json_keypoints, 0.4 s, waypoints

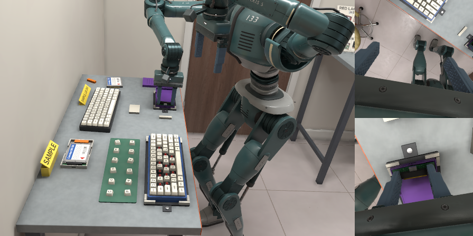R 378 -47 32, 3 -2 -100, 95 -32 3, 43. L 398 267 326, 0 0 -100, 0 -100 0, 110. Base. Camera 867 1066 667, -38 -77 -50, -92 39 9
{"right": {"points": [375.0, -44.8, 152.3, 348.4, -37.2, 31.3, 408.3, -57.7, 33.4]}, "left": {"points": [398.1, 267.0, 446.3, 398.1, 201.9, 326.4, 398.0, 331.9, 326.3]}, "base": [0.0, 0.0, 0.000]}

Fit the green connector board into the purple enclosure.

{"right": {"points": [384.6, -47.0, 148.5, 351.1, -35.8, 30.0, 407.2, -55.5, 27.2]}, "left": {"points": [398.0, 267.4, 446.3, 398.0, 202.3, 326.4, 398.0, 332.3, 326.3]}}
